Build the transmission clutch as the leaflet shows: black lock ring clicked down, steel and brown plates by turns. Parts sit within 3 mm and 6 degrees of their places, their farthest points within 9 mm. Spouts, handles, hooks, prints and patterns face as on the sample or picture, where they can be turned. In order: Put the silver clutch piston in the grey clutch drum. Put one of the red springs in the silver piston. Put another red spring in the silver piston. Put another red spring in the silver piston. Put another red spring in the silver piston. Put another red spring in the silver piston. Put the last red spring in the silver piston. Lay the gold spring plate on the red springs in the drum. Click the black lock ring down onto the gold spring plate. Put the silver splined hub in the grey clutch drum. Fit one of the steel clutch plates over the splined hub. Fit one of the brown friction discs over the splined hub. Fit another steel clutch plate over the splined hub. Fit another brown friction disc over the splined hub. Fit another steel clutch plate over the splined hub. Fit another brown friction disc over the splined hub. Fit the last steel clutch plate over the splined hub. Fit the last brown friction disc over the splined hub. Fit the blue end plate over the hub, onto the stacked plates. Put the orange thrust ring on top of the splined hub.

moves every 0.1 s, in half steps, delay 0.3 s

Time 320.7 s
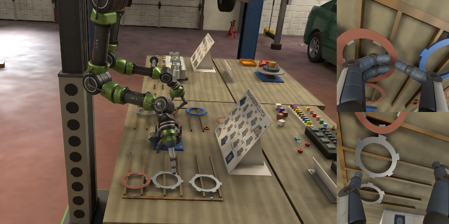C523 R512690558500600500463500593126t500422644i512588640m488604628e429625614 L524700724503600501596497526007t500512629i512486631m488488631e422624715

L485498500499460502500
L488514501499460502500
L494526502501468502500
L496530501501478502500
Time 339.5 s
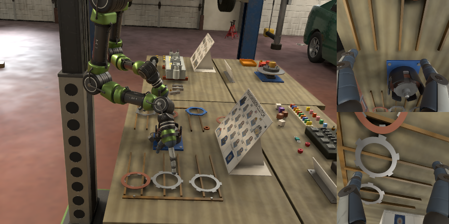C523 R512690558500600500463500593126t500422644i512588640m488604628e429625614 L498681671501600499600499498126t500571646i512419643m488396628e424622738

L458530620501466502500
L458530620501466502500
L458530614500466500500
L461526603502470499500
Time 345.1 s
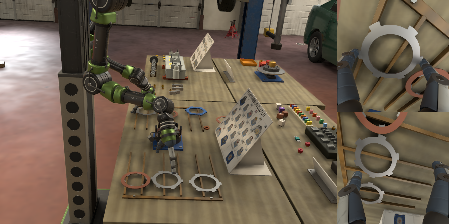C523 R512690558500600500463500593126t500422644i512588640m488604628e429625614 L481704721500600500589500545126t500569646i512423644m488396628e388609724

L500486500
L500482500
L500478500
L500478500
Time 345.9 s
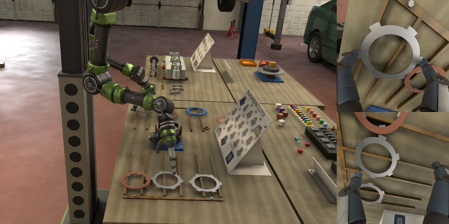C523 R512690558500600500463500593126t500422644i512588640m488604628e429625614 L481699721500600500589500545126t500569646i512422644m488396628e387608724

hold
L506494486500498500500
L511488468
L523480441500498500500
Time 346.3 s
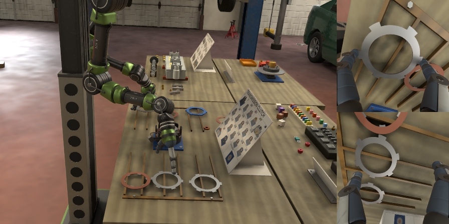C523 R512690558500600500463500593126t500422644i512588640m488604628e429625614 L481698721500600500589500545126t500569646i512422644m488396628e387608724

L531472420
L540466401500498500500
L543462388500496500500
L544462379
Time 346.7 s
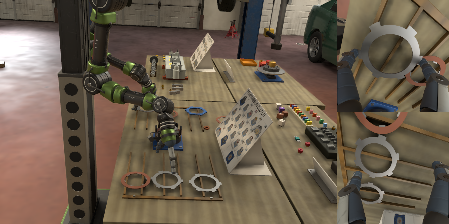C523 R511690558500600500463500593126t500422644i512588640m488604628e429625614 L483696715500600500589500546126t500569646i512422644m488396628e390609733

L544460377499496502500
L544460377499496502500
L544460379498496501500
L544460379500496500500
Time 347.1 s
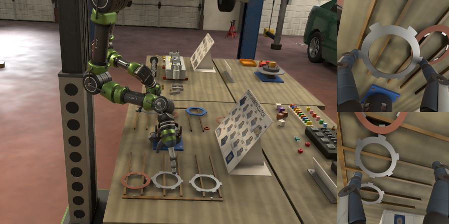C523 R512690558500600500463500593126t500422644i512588640m488604628e429625614 L491690696501600500588499548126t500569646i512422644m488396628e409616744

L544460379500496500500
L544458379
L545458381500496500500
L545460381
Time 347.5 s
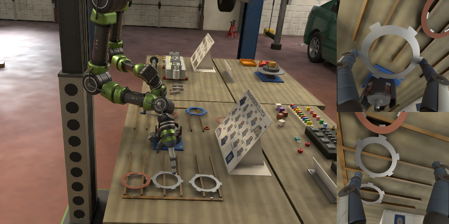C523 R512690558500600500463500593126t500422644i512588640m488604628e429625614 L499684675500600500586500550126t500569646i512422644m488396628e427624735

L545462381498496501500
L544468379498496501500
L542478384498496501500
L534508407500496500500
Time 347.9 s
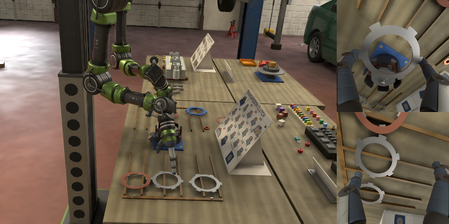C523 R512690558500600500463500593126t500422644i512588640m488604628e429625614 L507677654500600500585500552126t500569646i512422644m488396628e441627718

L523536435
L511548468
L503542489
L499526498
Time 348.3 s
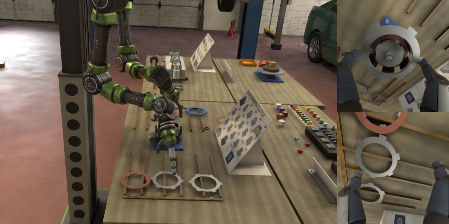C523 R512690558500600500463500593126t500422644i512588640m488604628e429625614 L514675635500600500584500554126t500569646i512422644m488396628e452625700

L498514501
hold
hold
L499498502
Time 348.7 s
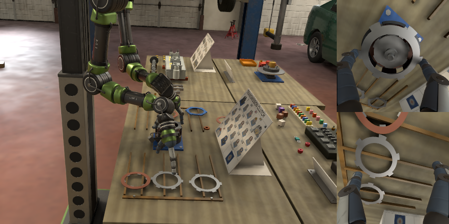C523 R512690558500600500463500593126t500422644i512588640m488604628e429625614 L515682632500600500584500554126t500569646i512422644m488396628e455624696

hold
hold
hold
hold
L495498504
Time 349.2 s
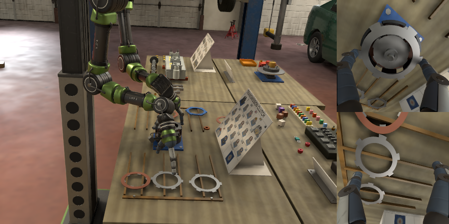C523 R512690558500600500463500593126t500422644i512588640m488604628e429625614 L515683632500600500584500554126t500569646i512422644m488396628e455624696

hold
hold
hold
L499500502502498499500
L498506501506498500500
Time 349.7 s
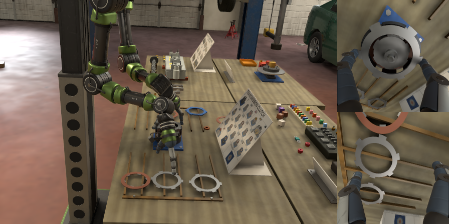C523 R512690558500600500463500593126t500422644i512588640m488604628e429625614 L515683633500600500584500554126t500569646i512422644m488396628e454624697

L498510501
L496512501
L497514503
L497514503
L499516502
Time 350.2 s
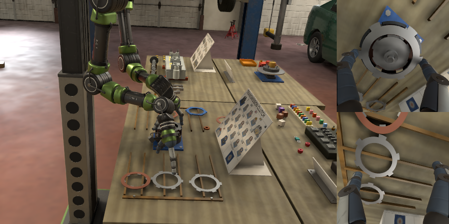C523 R512690558500600500463500593126t500422644i512588640m488604628e429625614 L515684633500600503583499555126t500569646i512422644m488396628e455623695

L499518502
L498520501
L498520501
L498514501
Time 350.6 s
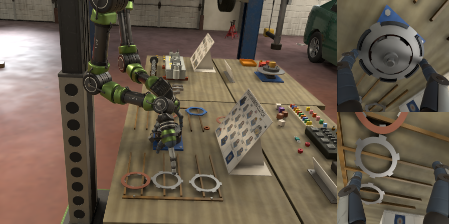C523 R512690558500600500463500593126t500422644i512588640m488604628e429625614 L515687633500600503583499555126t500569646i512422644m488396628e455623695

L497510503
hold
hold
L498500501
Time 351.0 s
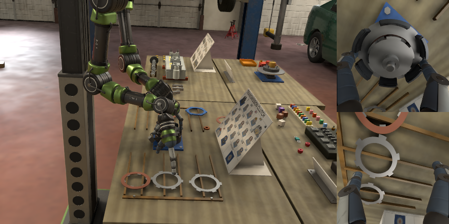C523 R512690558500600500463500593126t500422644i512588640m488604628e429625614 L515690633500600503583499555126t500568646i512422643m488396628e455623694

hold
hold
hold
Lt500504501i500489495
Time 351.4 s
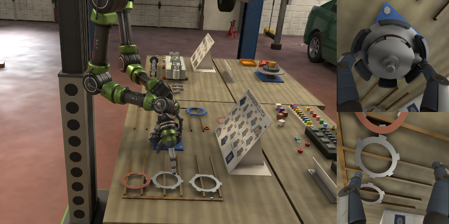C523 R512690558500600500463500593126t500422644i512588640m488604628e429625614 L515691633500600503583498555126t500568646i512422643m488396628e455623695

Lt500499503i500482490
Lt500497503i500482489
Lt500501501i500490493
Lt500507498i500502501
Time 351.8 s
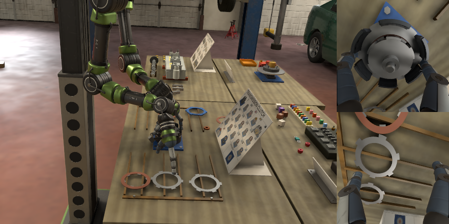C523 R512690558500600500463500593126t500422644i512588640m488604628e429625614 L515691633500600503583498555126t500571647i512415641m488396628e455623694

Lt500513494i500506504
Lt500517491i500506505
Lt500515491i500504503
hold
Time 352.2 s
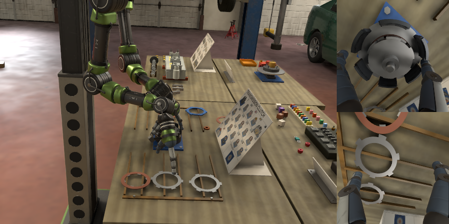C523 R512690558500600500463500593126t500422644i512588640m488604628e429625614 L515690633500600503583498555126t500575647i512407635m488396628e455623695

Lt500504497i500501501
hold
Li500500501
hold
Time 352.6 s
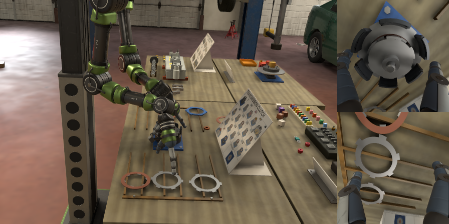C523 R512690558500600500463500593126t500422644i512588640m488604628e429625614 L515691633500600503583499555126t500591637i512412639m488396628e455623694

hold
L496470501
L498442507
L497428532500498500500
L498434565
L497460597500496500500
